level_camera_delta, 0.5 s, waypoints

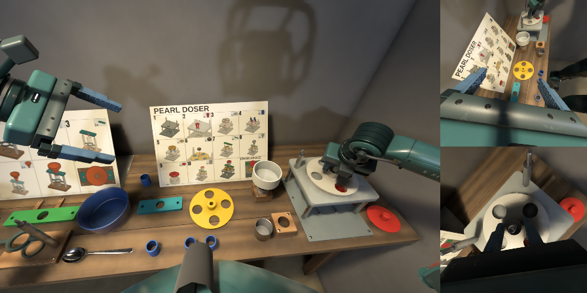R 358 427 367, 22 90 39, 87 0 -49, 42. L -210 207 275, 66 67 34, 15 32 -93, 110. Base. Camera 578, 0 67 74, 100 0 0

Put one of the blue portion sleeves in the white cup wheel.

R484416492503478501503 L500500500
